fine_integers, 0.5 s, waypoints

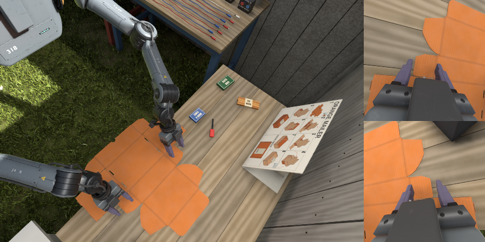R 722 -189 40, 53 11 -84, -2 -99 -14, 60. L 729 130 41, 53 -13 -84, -2 -99 14, 60. Base. Camera 893 -192 1025, -21 41 -89, 77 63 10
72224,-18927,4024,-28952,922,-8213,5979,72948,13015,4144,28858,276,8250,6015,0,0,0

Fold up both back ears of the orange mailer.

72310,-18857,4034,-28953,919,-8216,5979,72977,13096,4026,28870,276,8256,6014,13,-4,-1
